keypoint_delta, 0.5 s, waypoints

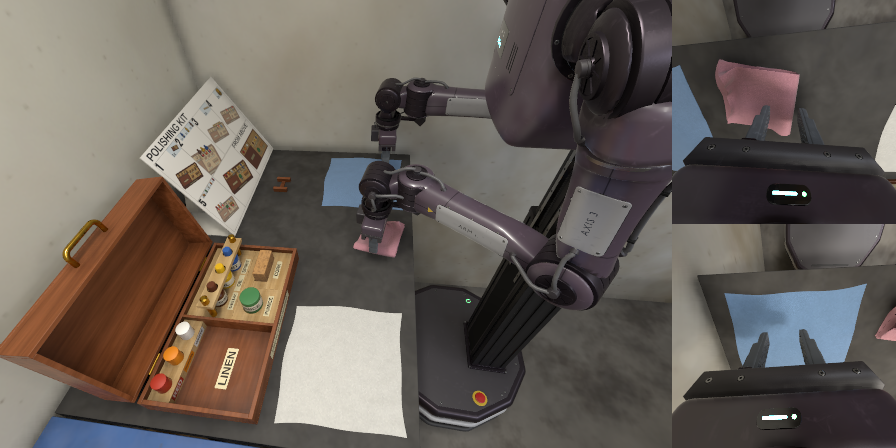R 119 616 817, 0 100 0, -9 0 -100, 43. L 68 647 526, 2 100 7, -30 7 -95, 39. Base. Camera 1508, -4 74 67, 100 5 0

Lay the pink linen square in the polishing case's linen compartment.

R500500500 L500532499500499500500499500 B500500500
